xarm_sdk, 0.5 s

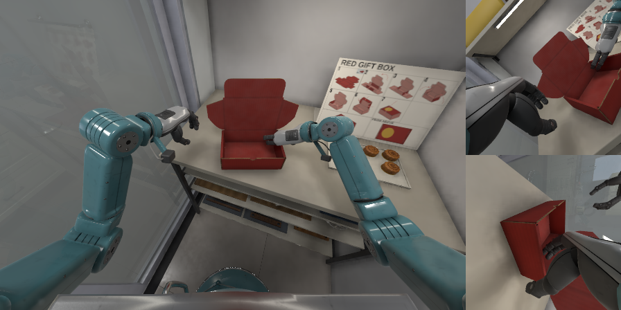R 606 -183 865, 68 -5 -74, -2 100 -8, 65, tips 15 7 124, 21 87 125, 4 87 125. L 520 129 979, 35 -14 -93, -86 35 -38, 36, tips 15 -22 124, 21 -72 125, 4 -73 125. Base. Head 0 50. Camera 166 0 1305, 64 0 -77, 0 -100 0
right.set_servo_cartesian([605.8, -183.5, 864.9, -173.8, 42.3, -174.9])
right.set_gripper_position(574)
right.move_thumb(15.2, 7.0, 124.3)
right.move_index(20.9, 87.0, 125.2)
right.move_middle(3.8, 86.6, 125.0)
left.set_servo_cartesian([519.8, 129.3, 978.8, -157.9, 0.0, -112.3])
left.set_gripper_position(317)
left.move_thumb(15.3, -21.7, 124.2)
left.move_index(21.3, -72.3, 125.2)
left.move_middle(3.6, -72.7, 125.3)
base.move(0.0, 0.0, 0.0)
head.move(-0.1, 50.4)

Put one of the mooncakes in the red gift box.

right.set_servo_cartesian([578.6, -199.2, 909.0, -184.9, 28.9, -195.9])
right.set_gripper_position(576)
right.move_middle(3.7, 86.6, 124.9)
left.set_servo_cartesian([519.8, 129.3, 978.7, -158.0, 0.0, -112.3])
left.move_thumb(15.4, -21.4, 124.2)
left.move_index(21.2, -72.8, 124.9)
left.move_middle(3.7, -73.1, 124.9)
